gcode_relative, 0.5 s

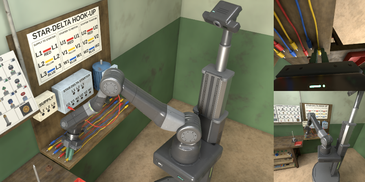R 452 -493 756, 40 6 -91, -15 99 0, 12. Base. Camera 939 465 1903, -60 -56 -57, -68 73 0

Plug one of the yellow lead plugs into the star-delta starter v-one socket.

G91 G1 X-9.4 Y30.6 Z73.9 A-0.1 B-0.1 C-18.2 S0.0
